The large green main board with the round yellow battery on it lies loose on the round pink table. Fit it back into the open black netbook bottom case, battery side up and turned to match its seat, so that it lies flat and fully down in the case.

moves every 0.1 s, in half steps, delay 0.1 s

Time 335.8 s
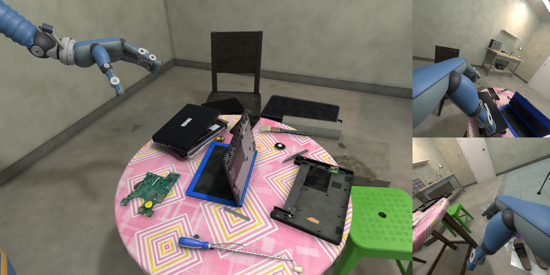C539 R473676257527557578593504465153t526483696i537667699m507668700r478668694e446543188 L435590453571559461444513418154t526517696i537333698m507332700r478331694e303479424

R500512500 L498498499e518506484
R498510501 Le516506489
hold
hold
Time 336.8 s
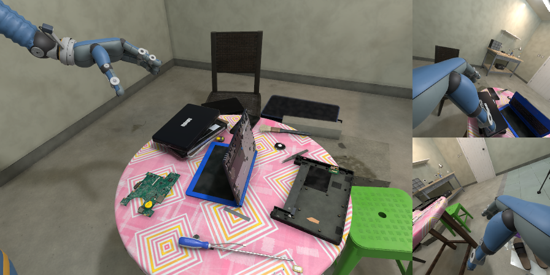C539 R473679257527557578593504465153t526483696i537667699m507668700r478668694e446546188 L435590453571559461444513418145t526517696i534333698m507360697r478349695e305479419

Lm504549434r504571418
Lm502517462r503528433
Lr501500474
Lm500502492r500500492
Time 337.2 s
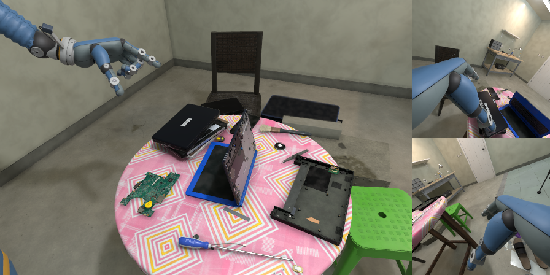C539 R473679257527557578593504465153t526483696i537667699m507668700r478668694e446546188 L435590453571559461444513418111t527518696i527333697m510428628r481436615e305479419

Lr500500497
Lt500499500i500505501
L501498481501500502500t500491502i500516502e537488475
L504498455501498504500t500486502i500518502e577470428
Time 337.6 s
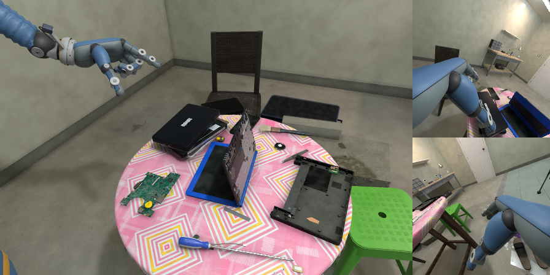C539 R473679257527557578593504465153t526483696i537667699m507668700r478668694e446546188 L435590453571559461444513418108t527517696i527337698m510430620r481435607e306479419

L511502416502498508500t500486501i500515500e604456385
L517506385503496510500t500492500i500512500e610456360
L521514363501496512500i500512500e602464354
L520524359501494512500i500507500
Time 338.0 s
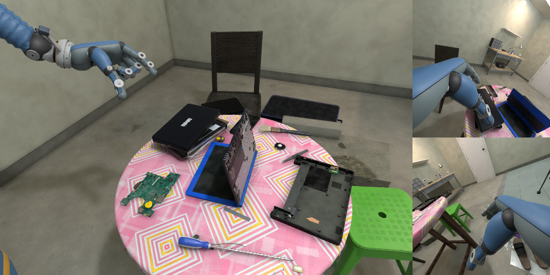C539 R473679257527557577593504464153t526483696i537667699m507668700r478668694e446546188 L437591443570561463445512417083t526502700i527357699m510430620r481435607e317473404

L518534360502494514500t500497498i500506500
L517544364500496515500t500490500
L518552368500498515500t500488500e585512361
L518558372499498513500t500488500
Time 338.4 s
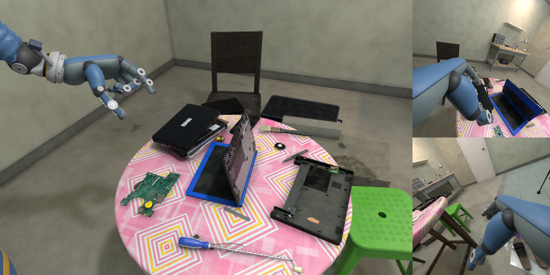C539 R473679257527557577593504464153t526483696i537667699m507668700r478668694e446546188 L440597419566567467449509415073t526497698i527366700m510430620r481435607e333469377

L517568379499498513500t500498500i500504500r500500499
L515576384499496513500t500491500i501513500m500500496r500500496e572534409
L513588394499496513500t500499500i500501500m501500500r500501500e567534452
L512598405499498513500t500488500i500505500m500500498r500500498e570536488
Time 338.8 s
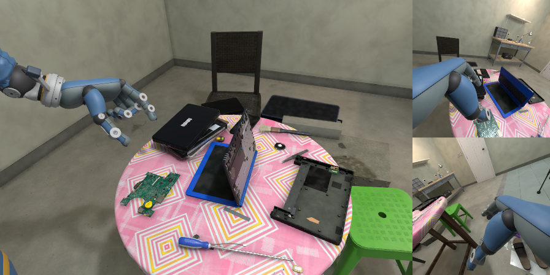C539 R473679257527557578593504464153t526483696i537667699m507668700r478668694e446546188 L443608398562572469451506413061t527487698i527372700m510430619r481435605e346473352

L510606420499498513500t499500500i499492500m500500502r500500502e578542517
L509610435498498513500t500501500e585548542
L505596453497498511500e576544553
L502570472e559536552
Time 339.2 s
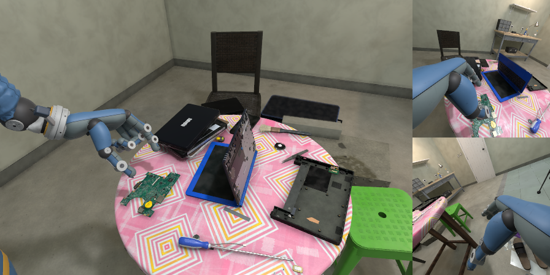C539 R473679257527557578593504465153t526483696i537667699m507668700r478668694e446546188 L446628383557577472454502411058t526483698i526368700m511430619r481435606e362482352

L499540488499500504500e536524538
Le517512524
hold
hold
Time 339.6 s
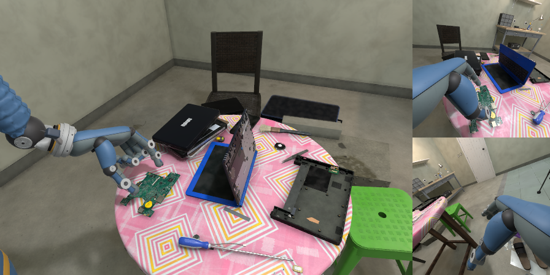C539 R473679257527557578593504465153t526483696i537667699m507668700r478668694e446546188 L446636380556578472454501411059t526484698i526367700m511430619r481435607e366485356

L498498501
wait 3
L498496501
L497494503
hold
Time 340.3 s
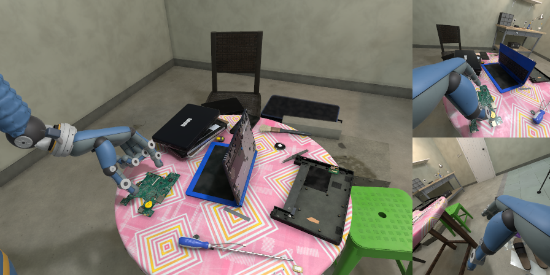C539 R473679257527557578593504465153t526483696i537667699m507668700r478668694e446546188 L446636380555579472454500411059t526484698i526367700m511430619r481435607e365485357

hold
hold
L498500501
L498508501
L498518501e525518528
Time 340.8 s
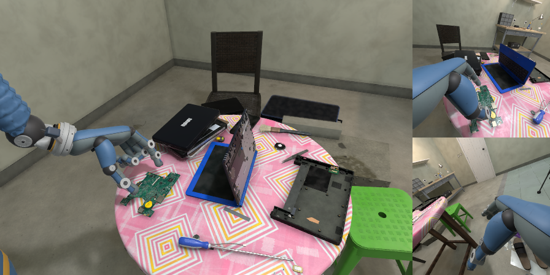C539 R473679257527557578593504465153t526483696i537667699m507668700r478668694e446546188 L445636380555579472454500411059t526484698i526367700m511430619r481435607e365484357

L499532502e537528548
L499540502
L499542502
L498538501
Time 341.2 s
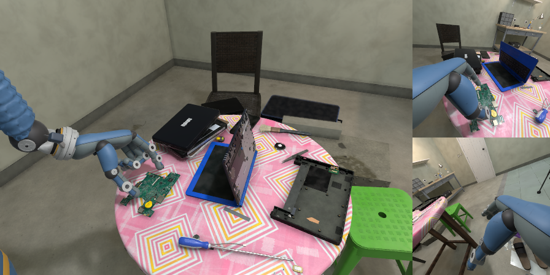C539 R473679257527557578593504465153t526483696i537667699m507668700r478668694e446546188 L446640380555579472454500411059t526484698i526367700m511430619r481435607e369488362

L498530501
L498522501
L498512501
L496506501
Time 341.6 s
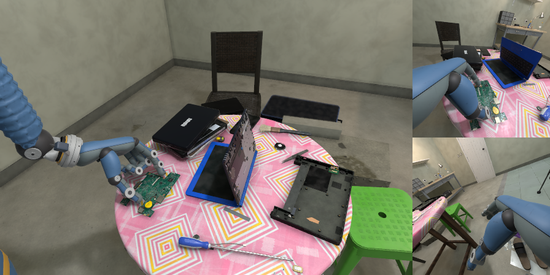C539 R473679257527557578593504465153t526483696i537667699m507668700r478668694e446546188 L446647380555578472454500411060t527484698i526367700m511430619r481435607e376493365

hold
hold
L498500501t499495500i500504500
Li500505500
L498498501
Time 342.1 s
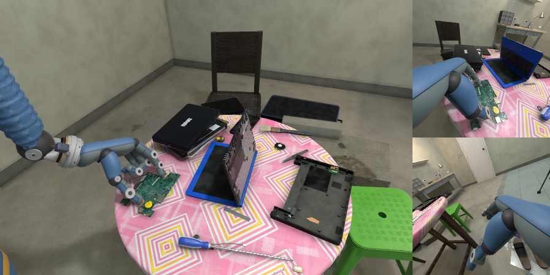C539 R473679257527557578593504465153t526483696i537667699m507668700r478668694e446546188 L446647380555578472454500411056t528482698i527369700m511430619r481435607e376493365

Lt498496500i499505500
Lt498496500i499505500
Lt499496500i500505500
Lt499496500i500505500
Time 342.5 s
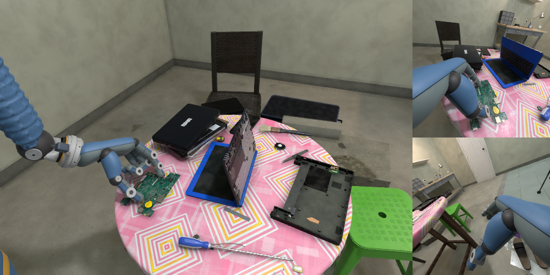C539 R473679257527557578593504465153t526483696i537667699m507668700r478668694e446546188 L446647380555578472454500411051t527479698i526373700m511430619r481435607e375493365

Lt499496500i500505500
Lt499496500i500501500
Lt499495500i500499500
Lt499495500
Lt499494500
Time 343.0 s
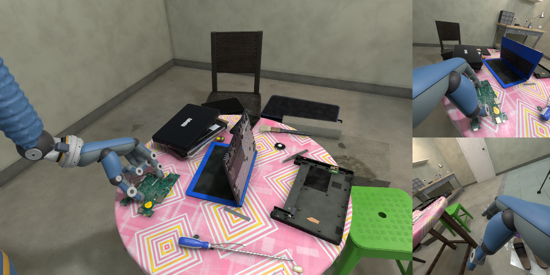C539 R473679257527557578593504465153t526483696i537667699m507668700r478668694e446546188 L446647380555578472454500411046t528475699i527376700m511430619r481435607e375493365

Lt499494500
Lt499493499
Lt499493499
Lt499494500
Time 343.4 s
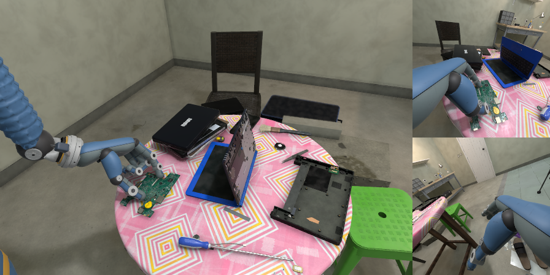C539 R473679257527557578593504465153t526483696i537667699m507668700r478668694e446546188 L446647380555578471454500411040t528469699i527376700m511430619r481435607e375493365

Lt499498500i500503500
Lt499493499i500508499m500500497r500500497
L498498501t500489498i501513499m500501495r500500495
L498494501t500487497i502514498m500501495r500500495
